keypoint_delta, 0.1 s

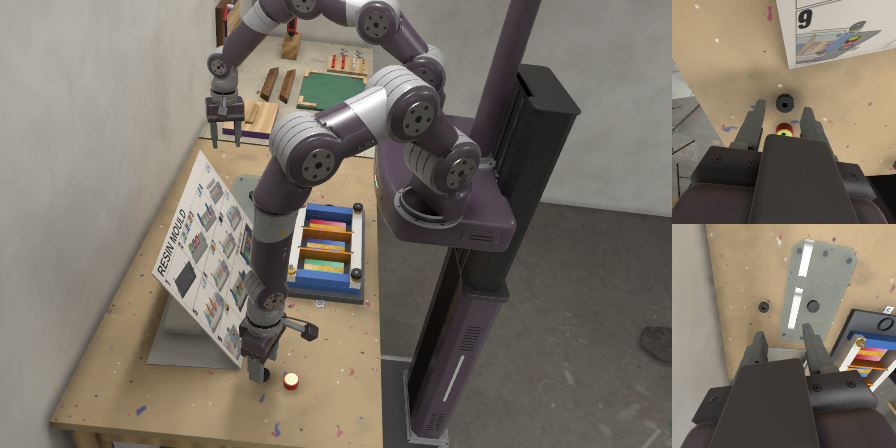R -222 726 1230, 1 100 1, 96 -1 29, 50. L -52 876 629, 0 100 0, 36 0 93, 49. Base. Camera 922, 7 62 78, 99 -11 0

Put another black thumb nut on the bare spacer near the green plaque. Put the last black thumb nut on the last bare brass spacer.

R481548490507499482489500520 L501504502499501500500501500 B500500500
